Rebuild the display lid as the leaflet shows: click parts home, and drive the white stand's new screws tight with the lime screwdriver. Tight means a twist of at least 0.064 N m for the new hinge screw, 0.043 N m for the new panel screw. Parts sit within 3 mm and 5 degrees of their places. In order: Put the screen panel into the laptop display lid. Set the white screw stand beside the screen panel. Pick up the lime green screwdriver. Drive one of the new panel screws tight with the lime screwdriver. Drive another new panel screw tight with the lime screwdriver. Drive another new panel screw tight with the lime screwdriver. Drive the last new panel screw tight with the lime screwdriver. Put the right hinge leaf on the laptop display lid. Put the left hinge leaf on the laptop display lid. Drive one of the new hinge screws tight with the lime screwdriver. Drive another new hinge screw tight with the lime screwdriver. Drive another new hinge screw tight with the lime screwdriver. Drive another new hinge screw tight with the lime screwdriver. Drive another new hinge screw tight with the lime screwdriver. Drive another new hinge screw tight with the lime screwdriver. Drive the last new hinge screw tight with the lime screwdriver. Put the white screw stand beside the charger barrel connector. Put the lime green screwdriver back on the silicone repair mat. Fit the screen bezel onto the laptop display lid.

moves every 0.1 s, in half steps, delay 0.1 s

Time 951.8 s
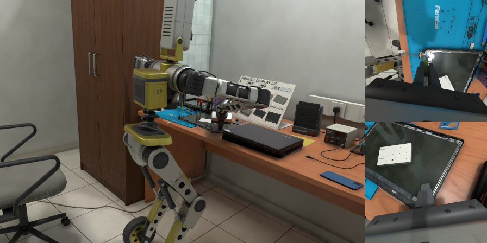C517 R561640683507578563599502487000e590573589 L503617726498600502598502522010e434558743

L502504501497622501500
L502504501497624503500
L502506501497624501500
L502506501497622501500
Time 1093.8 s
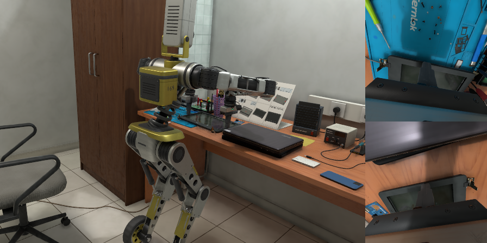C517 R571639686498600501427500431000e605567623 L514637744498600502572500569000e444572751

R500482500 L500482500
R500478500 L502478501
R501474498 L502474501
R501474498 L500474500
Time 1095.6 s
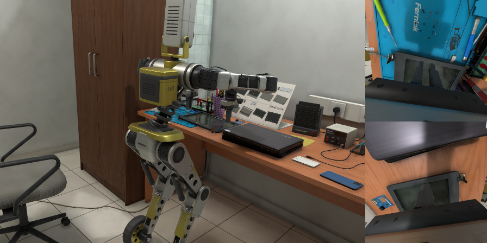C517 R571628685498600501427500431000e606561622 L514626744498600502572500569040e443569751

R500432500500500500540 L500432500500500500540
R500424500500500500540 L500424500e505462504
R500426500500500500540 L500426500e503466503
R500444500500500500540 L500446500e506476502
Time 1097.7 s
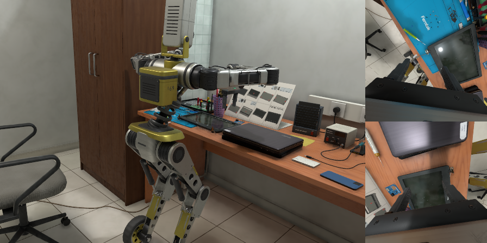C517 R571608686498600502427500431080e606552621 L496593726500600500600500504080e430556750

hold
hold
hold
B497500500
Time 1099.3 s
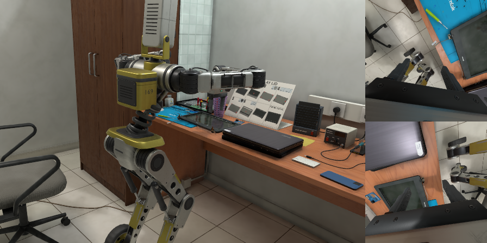C517 R546608656498600502426500433080e579552590 L471593697500600500600500503080e405556722

B441501496
B438501496
B435500496
B432500496
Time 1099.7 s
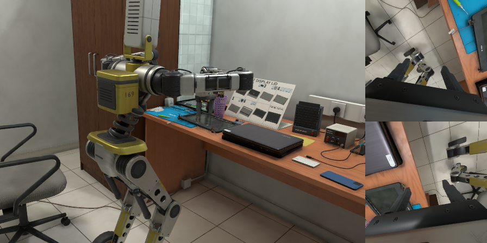C517 R528608635498600502425500433080e561552570 L453593678500600500600500502080e388556703

B430500496
B429500496
B428500495
R500500500 B427501495
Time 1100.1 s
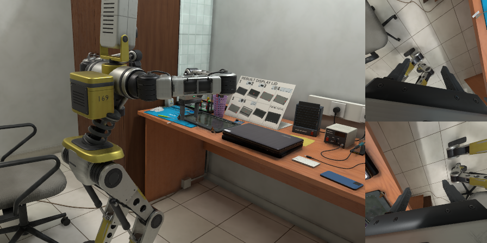C517 R507608612498600502424500434080e539552546 L433593655500600500600500500080e368556682

B425501495
B425500496
B425500496
B425500495
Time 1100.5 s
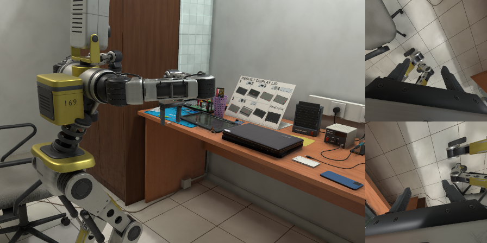C517 R484608588498600502424500435080e516552521 L411593632500600500600500499080e347556659

B426500495
B427500495
B428501496
B429501496
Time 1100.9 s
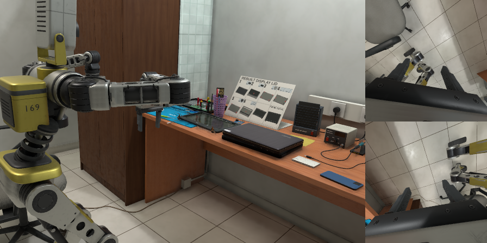C517 R462608564498600502423500437080e492552497 L390593610500600500600500497080e326556638

B431500496
B434500496
B437500496
B439500496
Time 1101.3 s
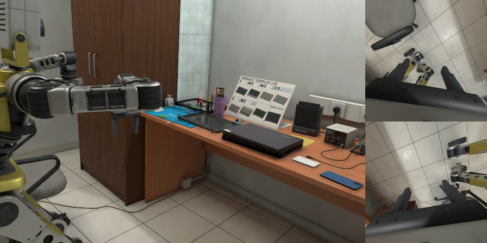C517 R442608543499600502422500438080e471552476 L370593589500600500600500496080e306556618

B442500496
B445500496
B449501497
B453501497
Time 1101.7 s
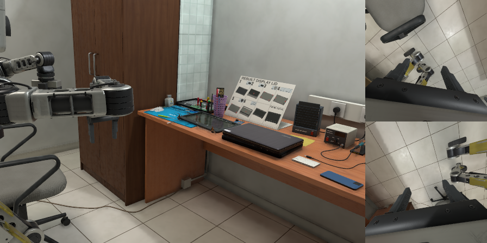C517 R424608526499600502421500438080e453552458 L353593573500600500600500495080e290556603

B457500497
B461500498
B466500498
B471500498
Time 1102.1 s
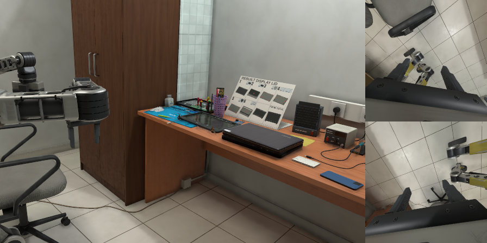C517 R412608514499600502421500439080e440552446 L341593561500600500600500494080e278556591

B475500498
B480500499
B485500499
B490500500
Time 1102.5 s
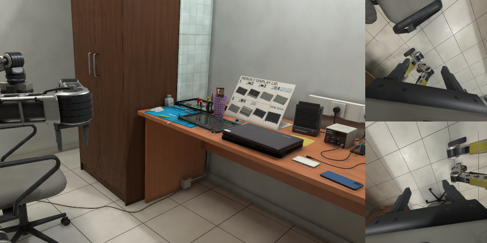C517 R405608507499600502421500439080e433552439 L334593555500600500600500494080e271556586

B495500500
B498500503
B500500509
B500500519
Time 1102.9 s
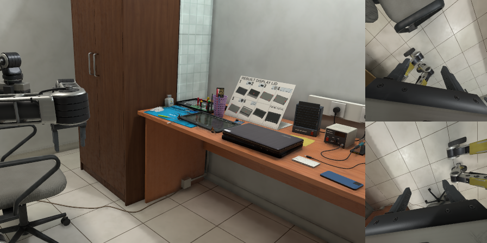C517 R404608507499600502421500438080e433552440 L333593555500600500600500495080e269556584

B500500529
R499500502 B500500538
L497500501 B500500546
B501500554
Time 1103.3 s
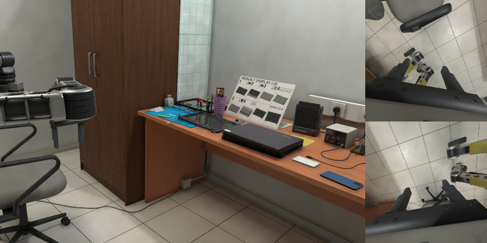C517 R398608517498600502428500430080e434552453 L322593556500600500600500506080e256556579

B501500561
B501500567
R497500501500498500500 B500500572
B500500576
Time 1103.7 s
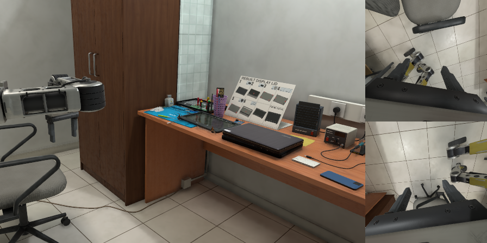C517 R386608534498600501444500417080e434552478 L303593557500600500597500526080e234556566

B500500579
B501500580
B501500581
B501500581
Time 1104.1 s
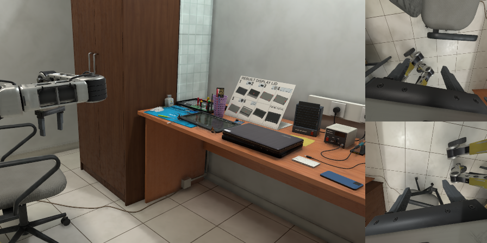C517 R366608549498600501466500406080e426552507 L281593552500600500588500548080e211556544

B501500579
B501500576
B501500572
B500500567
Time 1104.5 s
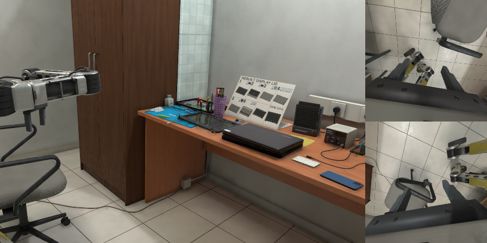C517 R345608560498600500488500401080e413552532 L261593543500600500574500567080e195556519

B500500561
B500500554
R502500501 B501500546
B501500538
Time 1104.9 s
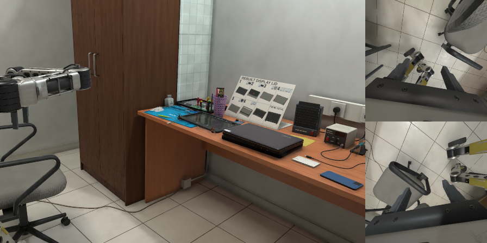C517 R328608564498600500505500400080e400552548 L249593533500600500562500578080e188556499

B500500529
L502500501 B500500519
R503500499 B500500510
R503500499500502500500
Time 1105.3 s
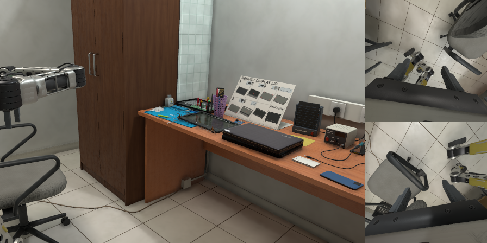C517 R322608565498600500512500401080e395552554 L245593529500600500557500582080e186556491

hold
hold
hold
R504506512502494501520 L515506512503488499520
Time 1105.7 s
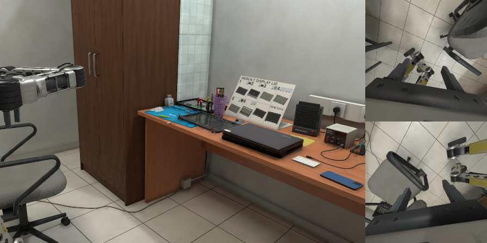C517 R322608565498600500511500401080e395552554 L245593529500600500557500582080e186556491

R509516527506488502500 L535516527507474498500
R519528547509480505500 L560528552511454498500
R525536565512474507500 L580536567517436495500
R527540573515470505500 L592540576520428492500
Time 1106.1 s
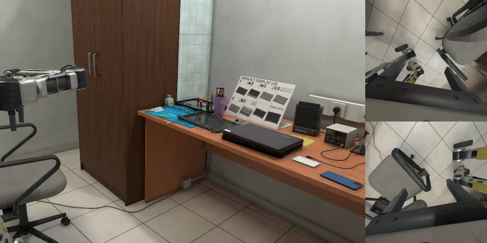C517 R326614574494600505524507403100e398555552 L256599539501600508528492596100e192559504

R527542573515470505500 L595542579521426489500
R527540573516470504500 L595542579522424487500
R528540574518468504500 L595542579521426484500
R526544569516470504500 L588548574519432482500
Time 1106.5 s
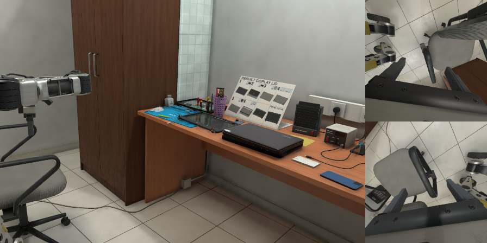C517 R332623590489598515546518413100e402560550 L277608556501597523472478593100e208565522

R522548563514474503500 L575558568518442481500
R512558549512482502500 L551580553513462488500
R502570530508490501500e485526505 L526602535506480494500
R496580518 L509618522
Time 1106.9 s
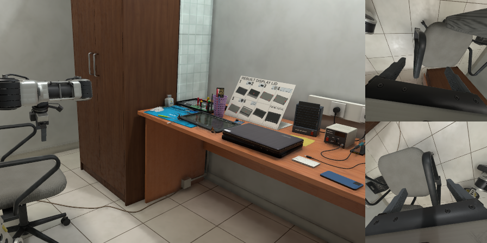C517 R335635601485597521557525422100e401565550 L289625567501595532443475578100e219576527

R491584514 L501624520
R491586512 L499626519
R492580510 L498620516
R494560506 L498592510
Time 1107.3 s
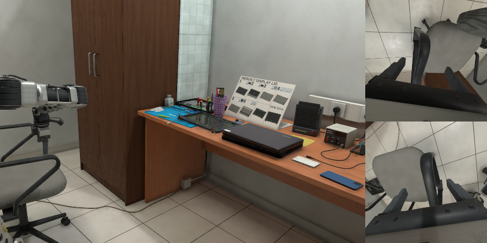C517 R333654604485597521557526422100e395574551 L289651571501595532443475578100e223588524

R496538505 L497560508e509520493
R499518504 L499528504e503506497
L497510501e500500500
hold
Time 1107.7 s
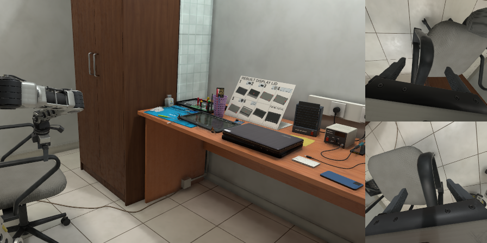C517 R332659604485597521557526422100e392577551 L289659572502595532443474578100e225590524

hold
hold
L500500500
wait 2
R501518498 L502518505
R503538497 L503538510501500498500
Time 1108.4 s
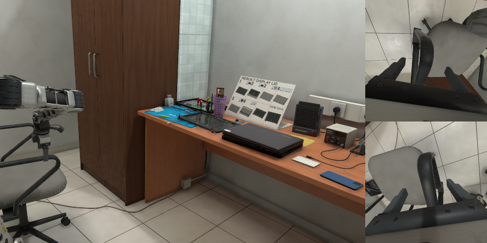C517 R332659604485597521557526422100e392577551 L289659572502595532443474578100e226591524

R505562493 L506560513
R502574494 L506570517
R499566497 L505562517
R499546504 L502544513
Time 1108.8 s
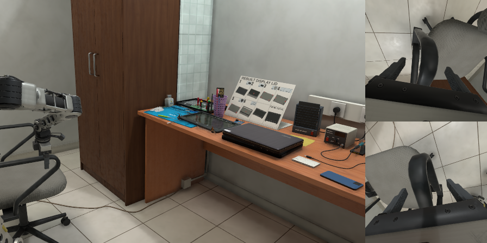C517 R333673603485597521557526422100e388585550 L290673576502595532443475578100e231596523

R499526504 L501526509
R497516503 L501516504
L501508503
hold
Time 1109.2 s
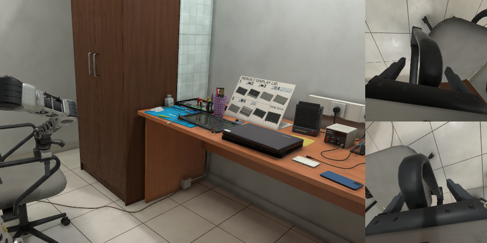C517 R333678604485597521557526422100e385587550 L290678577502595532443475578100e234598522

hold
hold
R500500500500500500460 L500498500500500500460
R500500500500500500460 L500498500500500500460
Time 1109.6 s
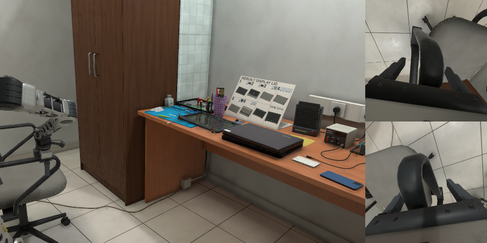C517 R332678604485596521557526422069e385587550 L290678577502595533443475578080e234598522

R500500500500500500460 L500500500500500500460
R506502496498500499460 L500500500500500500460
R508502495498500499460 L500500500500500500460
R513508494501500498490 L500500500499500502490
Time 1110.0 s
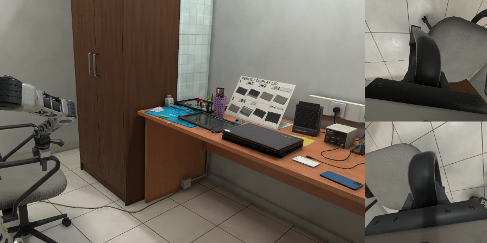C517 R331677605484597521557526422039e384587550 L291678577503595533443475578039e234598522

R510508497501500498490 L497500501499500502490
R510508497501500498490 L499500502500500500490
hold
hold
hold
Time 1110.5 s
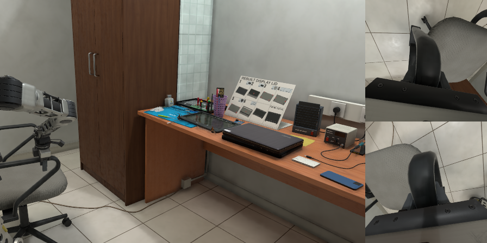C517 R331677605485596521557526422039e385587550 L291678577502595532443475578039e234598523

hold
B500500498
B502500493
B504500484
B506500475
R522508491 B507499467
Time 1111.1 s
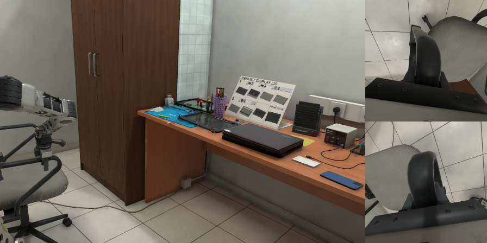C517 R335677606485596522555526421038e386587549 L295678578504594533443475578039e235599527

B509499460
R525508490 B511499453
L497500520 B513500446
B514500440
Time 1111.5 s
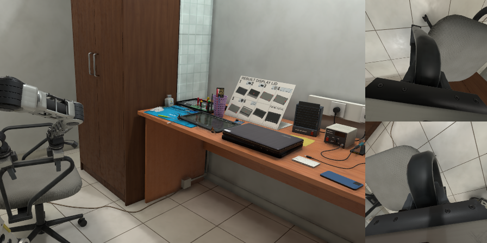C517 R355677606489596524543526414038e398587542 L311678584509595531456475586039e245599541

B515499435
R517508487 B516498430
B517499426
B518499422
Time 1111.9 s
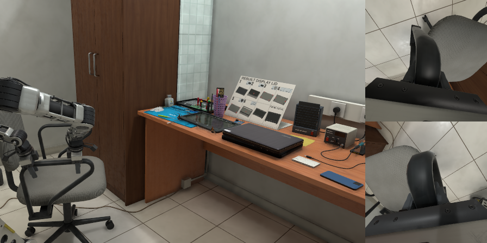C517 R384677600494596526523527406038e412587530 L336678589515595529476475594039e262598561

L500500513 B518499419
L502500511502502501500 B519498418
R512508483 L502500511 B519498417
B519498417
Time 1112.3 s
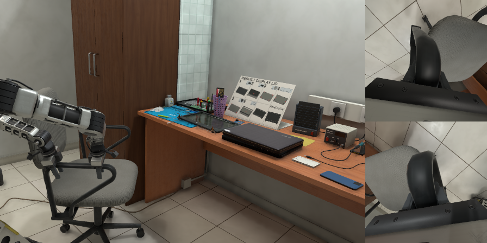C517 R415677587501596527499527404038e425587511 L366678587521595524500475597039e288598578

B518499417
B518499419
B518499422
B518499425
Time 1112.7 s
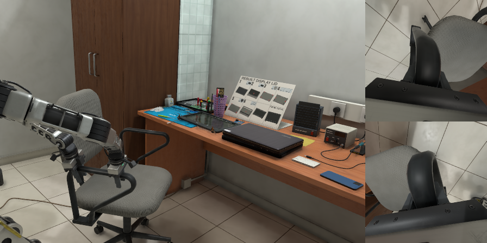C517 R442677566508596525475527407038e433587490 L394678579526595518524475594039e316598589

B516499429
R501508485 B515499434
B514499439
L503500510 B513499445
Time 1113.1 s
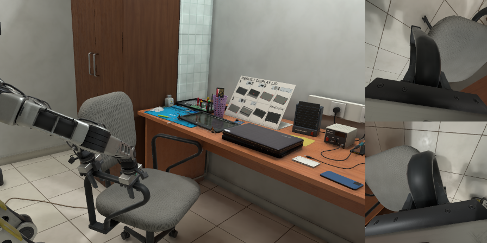C517 R459677544513596523456527414038e435587472 L416678566529595513543475587039e341598592

B511499452
B509500459
R498508489 L503500510 B508500466
B506500474
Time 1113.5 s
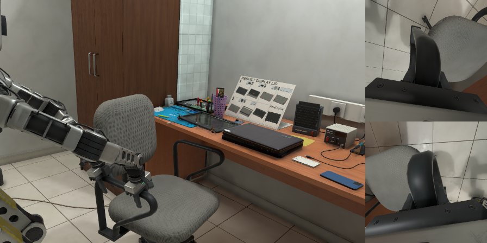C517 R468677529516596521445527421038e435587460 L428678557531595509554475580039e357598592

L505500510 B504500483
R495508490 L504500512 B502500491
hold
hold
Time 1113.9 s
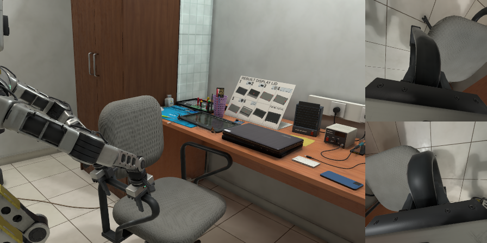C517 R470677525516596521443527422038e435587458 L430678554531595508556475579039e361598591

hold
R500500500500500500500 L500500500500500500500
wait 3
R500500500500500500540 L500500500500500500540
R500500500500500500540 L500500500500500500540
